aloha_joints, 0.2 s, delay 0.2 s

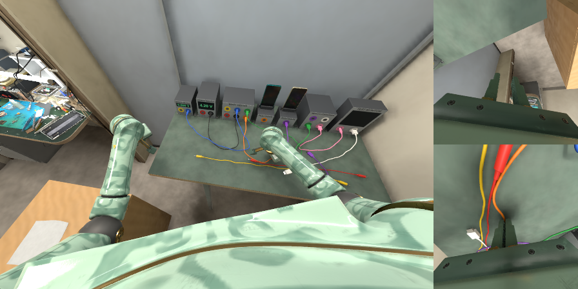R joints 11 27 -23 94 45 -120 144, 389 -359 22, 5 -41 -91, 99 13 0, 2. L joints 23 6 -14 95 26 -109 77, 531 254 125, 44 25 -87, -51 86 -1, 26. Torso joints 430. Base. Head -11 57. Camera 107 -14 654, 54 -10 -84, -19 -98 0
[0.393, 0.113, -0.237, 1.652, 0.445, -1.894, 1.342, 0.23, 0.195, 0.468, -0.403, 1.648, 0.784, -2.092, 2.518, 0.02, 0.430, 0.000, 0.000, 0.000, -0.190, 0.988]

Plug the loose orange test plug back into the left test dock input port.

[0.393, 0.112, -0.237, 1.653, 0.445, -1.895, 1.342, 0.23, 0.245, 0.402, -0.460, 1.614, 0.745, -2.101, 2.493, 0.00, 0.430, 0.000, 0.000, 0.000, -0.189, 0.988]
